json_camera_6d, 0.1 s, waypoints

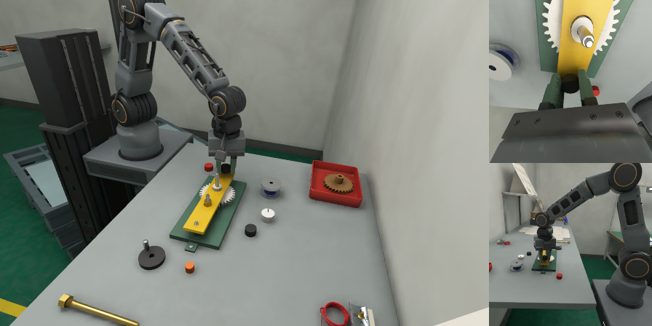R -53 12 757, -6 85 53, -99 1 -12, 27. Base. Camera 482, 5 -85 -53
{"arm": {"position": [-0.053, 0.012, 0.757], "rotation": [0.109, 0.530, -0.841, -0.992, 0.007, -0.125], "gripper": 0.027}, "base": [0.000, 0.000, 0.000]}

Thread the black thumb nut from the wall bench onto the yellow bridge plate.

{"arm": {"position": [-0.053, 0.018, 0.761], "rotation": [0.097, 0.536, -0.839, -0.994, 0.004, -0.112], "gripper": 0.000}, "base": [0.000, 0.000, 0.000]}
